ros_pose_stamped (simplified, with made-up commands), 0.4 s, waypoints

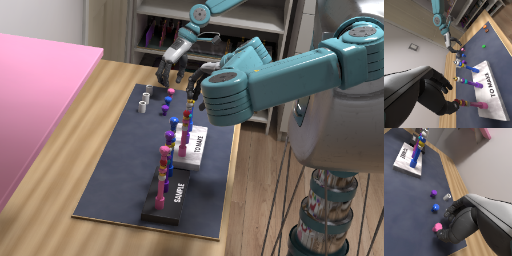R 505 -334 69, 0 0 -100, 65 76 0, 34, tips 15 22 124, 21 72 125, 4 72 125. L 393 22 196, 37 12 -92, -56 82 -12, 32, tips 15 -23 124, 21 -69 126, 4 -70 125. Base. Camera 305 1497 939, 6 -87 -49, -99 -12 10
right_pose: {position: {x: 0.5048, y: -0.3340, z: 0.0695}, orientation: {x: 0.344, y: 0.939, z: 0.001, w: 0.002}}
right_gripper: {position: 0.0344}
right_thumb: {thumb_x: 0.0154, thumb_y: 0.0223, thumb_z: 0.1245}
right_index: {index_x: 0.0209, index_y: 0.0718, index_z: 0.1254}
right_middle: {middle_x: 0.0044, middle_y: 0.0716, middle_z: 0.1252}
left_pose: {position: {x: 0.3934, y: 0.0223, z: 0.1959}, orientation: {x: -0.299, y: 0.934, z: -0.001, w: 0.199}}
left_gripper: {position: 0.0319}
left_thumb: {thumb_x: 0.0152, thumb_y: -0.0228, thumb_z: 0.1244}
left_index: {index_x: 0.0211, index_y: -0.0692, index_z: 0.1256}
left_middle: {middle_x: 0.0040, middle_y: -0.0702, middle_z: 0.1254}
base: {forward: 0.0000, left: 0.0000, turn_left: 0.000}

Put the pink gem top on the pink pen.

right_pose: {position: {x: 0.5048, y: -0.3339, z: 0.0695}, orientation: {x: 0.344, y: 0.939, z: 0.001, w: 0.002}}
right_gripper: {position: 0.0334}
right_thumb: {thumb_x: 0.0154, thumb_y: 0.0222, thumb_z: 0.1245}
right_index: {index_x: 0.0217, index_y: 0.0715, index_z: 0.1254}
right_middle: {middle_x: 0.0043, middle_y: 0.0722, middle_z: 0.1253}
left_pose: {position: {x: 0.3679, y: -0.0223, z: 0.1611}, orientation: {x: -0.215, y: 0.925, z: 0.000, w: 0.312}}
left_gripper: {position: 0.0218}
left_thumb: {thumb_x: 0.0158, thumb_y: -0.0329, thumb_z: 0.1221}
left_index: {index_x: 0.0211, index_y: -0.0623, index_z: 0.1238}
left_middle: {middle_x: 0.0040, middle_y: -0.0676, middle_z: 0.1242}
base: {forward: -0.0003, left: 0.0005, turn_left: 0.000}
